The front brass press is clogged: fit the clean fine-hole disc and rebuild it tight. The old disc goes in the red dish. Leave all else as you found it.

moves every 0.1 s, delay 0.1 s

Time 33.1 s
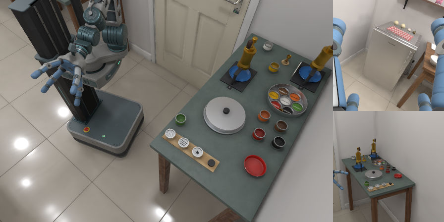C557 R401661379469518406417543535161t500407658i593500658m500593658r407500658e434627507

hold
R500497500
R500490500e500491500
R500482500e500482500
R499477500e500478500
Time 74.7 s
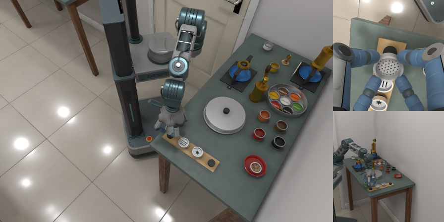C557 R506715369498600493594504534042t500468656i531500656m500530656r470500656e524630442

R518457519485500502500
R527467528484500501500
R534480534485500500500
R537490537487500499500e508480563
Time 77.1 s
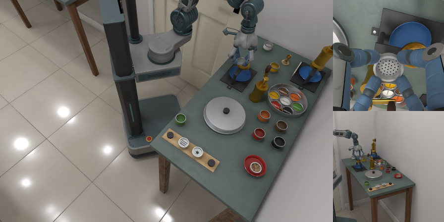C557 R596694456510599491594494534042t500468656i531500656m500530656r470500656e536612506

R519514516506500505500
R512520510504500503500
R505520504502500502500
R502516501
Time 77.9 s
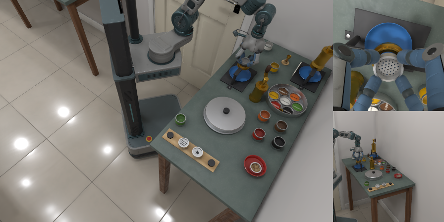C557 R605704465500600500594500533042t500468656i531500656m500530656r470500656e547616500

R499500500
R499503500
R500506500
R501506500
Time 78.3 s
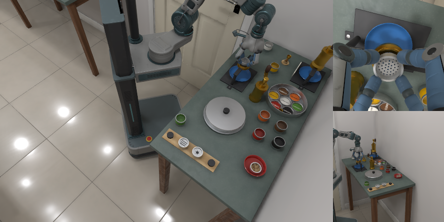C557 R605705465500600500594500533042t500468656i531500656m500530656r470500656e547616500

R500504500i486499494r514499494
R500503500i486499494r514499494
R500502500i486499494r514499494
R500501500i486499494r514499494
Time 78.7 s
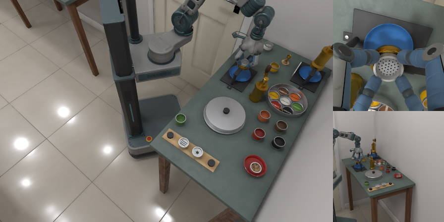C557 R605707465500600500594500533042t500468656i531500656m500530656r470500656e548616500

Ri486499494r514499494
Ri486499494r514499494
Ri486499495r514499494
Rt500505498i490499496m500490496r511499496
Rt500502500i497500499m500497499r504500499
Rt500499500i501500500m500501500r499500500
Rt500498500i502500500m500502500r498500500
R500499500t500499500i500500499m500501500r499500500
R500491500t500498500i502500500m500502500r498500500
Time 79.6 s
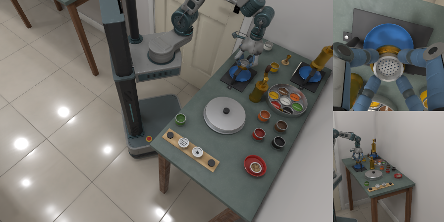C557 R605707465500600500594500533046t500467656i533500656m500532656r468500656e548616500

R500481500499500498500t500490500i509500500m500510500r489500500
R499471500496499494500t500486501i515500502m500516501r484500501
R498466500493498489500t500487501i514500501m500515501
R499465498491497487500r491500501
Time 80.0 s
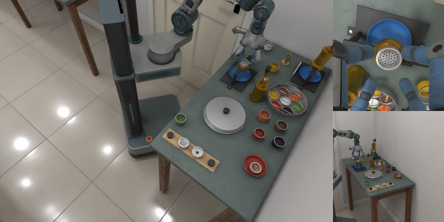C557 R605698464507600496594495534067t500456657i542500657m500542657r457500657e544614503

R501467494490497486500i505500500
R503471489489497486500
R505473484488497487500t500499500
R510477474489497491500m500501500r499500500
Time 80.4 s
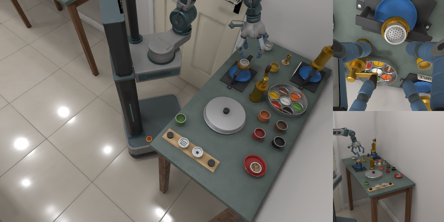C557 R607684461528594482590482541078t500451657i549500657m500548657r452500658e530611511

R515481464492497496500
R517489461499496504500
R516494463506496512500
R515498465510497515500
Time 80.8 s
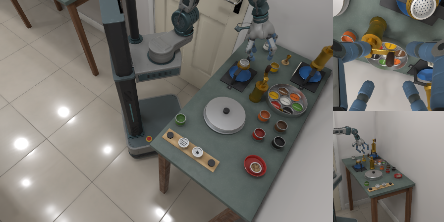C557 R613677446529593477587484547079t500451657i549500657m500549657r451500658e534611507

R514500467511498515500e548517450
R513501469510498514500
R513503471510497512500
R510509477508498509500
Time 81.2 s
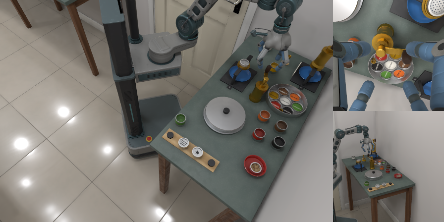C557 R618677433509599493587496548079t500451657i549500657m500549657r451500658e555618486

R505513484506499507500
R502509495
hold
R499501500500500500500
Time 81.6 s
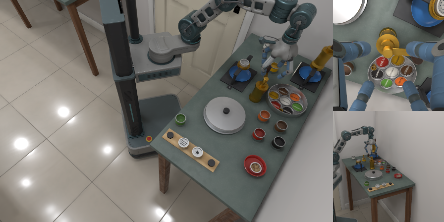C557 R620681427500600500587500550079t500451657i549500657m500549657r451500658e564624472

hold
R501500500
hold
hold
R499510500500501500500t500505500i496500500m500496500r505500500
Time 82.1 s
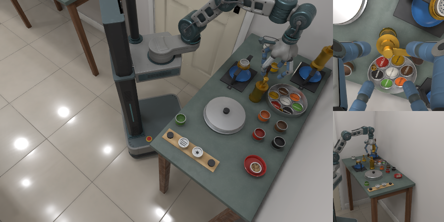C557 R620681427500600500587500550079t500451657i549500657m500549657r451500658e564624472

R499521499500502500500
R500529499500503500500t500501500i500500501m500500501r501500500
R500533499500504500500t500510498i485500497m500485497r516500496
R499535499t500501500i498500500m500498500r501500500
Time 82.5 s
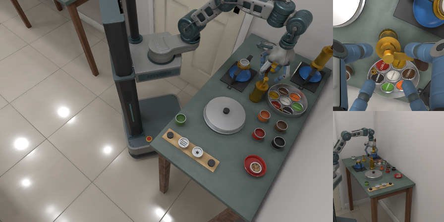C557 R620689427500600500588500547073t500455657i546500657m500546657r455500658e565625473

R500535500t500509498i487500497m500486497r514500497
R500533501t500496501i505500501m500505501r494500501
R500529500
R500525500
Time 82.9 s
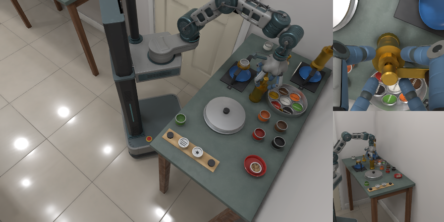C557 R620704427500600501589500545058t500461656i538500656m500537656r463500656e566627473

R500521500t500505501i495500501m500495501r505500501
R500517500t500512500i489500500m500489500r511500500
R500513500t500512500i489500500m500488500r511500500
R500507500t500504498i494500498m500494498r506500498
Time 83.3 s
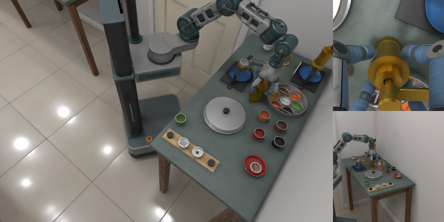C557 R620713427500600500589500545059t500461658i539500657m500539658r462500657e567629472

Rt500517492i472500487m500472487r528500487
Rt500532481i453500468m500452467r547500468
Rt500538476i446500457m500446456r554500457
hold
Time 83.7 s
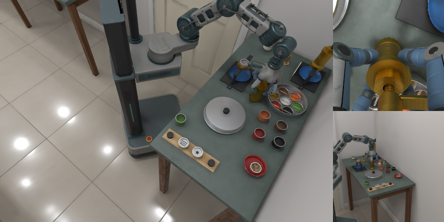C557 R620715427500600500589500545046t500467656i533500656m500533656r468500656e568629472

Ri447500458m500447457
R500498500
hold
R500497500
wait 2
R500494500
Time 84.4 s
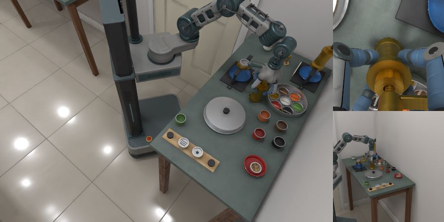C557 R620715427500600500589500545045t500468655i532500656m500532656r468500656e568629472

R500490500
R500486500
R499483500
R499477500500497500500
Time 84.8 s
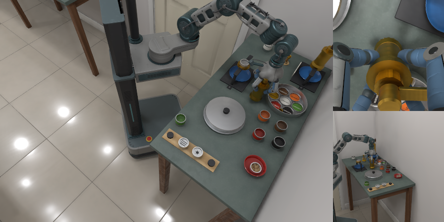C557 R620712427500600500589500545045t500468655i532500656m500532656r468500656e567629472

R500468500500493500500
R500460500500488500500
R499455501500485500500
R498456503500483500500
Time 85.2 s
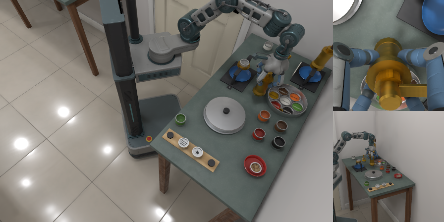C557 R620699427500600500582500557045t500468655i532500656m500532656r468500656e566626473

R497459507500482500500
R495465513500482500500t500536479
R493470518500482500500
R490476522500482500500
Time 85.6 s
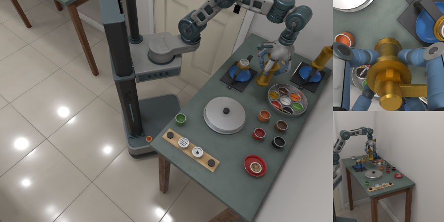C557 R619683431500600500564500577045t500468655i532500656m500532656r468500656e563622475

R489480525500482500500e487492520
R488485528501482500500e486493522
R488489530501482500500e485493522
R487491531500482500500
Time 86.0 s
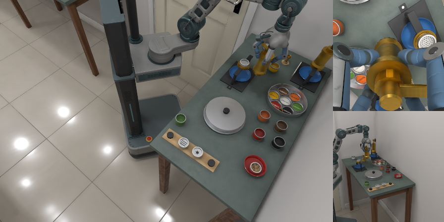C557 R614677442500600500541500591045t500468655i532500656m500532656r468500656e557618484

R487491532500482500500
R487491534500482500500
R487492533500483501500
R488498529500486501500
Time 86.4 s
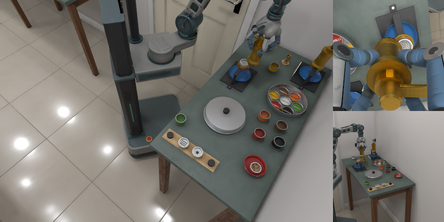C557 R609674456501600500514500599045t500468655i532500656m500532656r468500656e549614494

R490504524500489500500
R494510514500492500500
R497512505501495501500
R499507500
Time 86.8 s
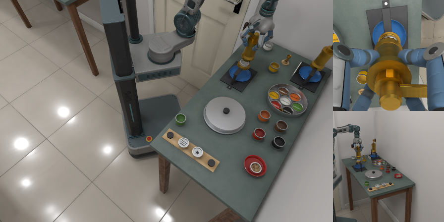C557 R605678465500600500499500600045t500468655i532500656m500532656r468500656e543613502

R499500500500499500500
hold
R499496501500500500500
hold
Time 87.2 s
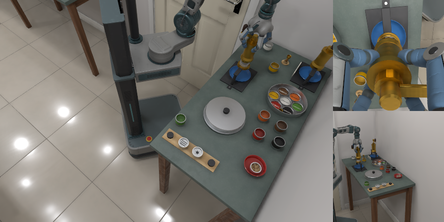C557 R605680465500600500497500600045t500468655i532500656m500532656r468500656e543613502

R500498499
R500502500
R499507500
R499509500
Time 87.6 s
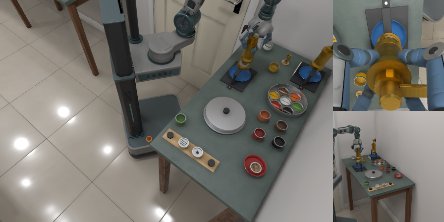C557 R605682465500600500498500600045t500468655i532500656m500532656r468500656e543613501

R499509500
R499509501
R500509500
R500507500
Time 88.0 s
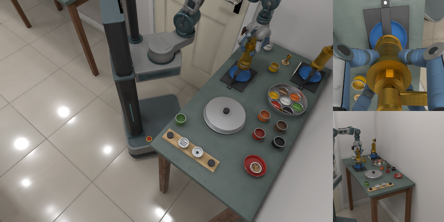C557 R605687465500600500498500600045t500468655i532500656m500532656r468500656e544613501

R499505500
R499504500
R500502500
R500501500
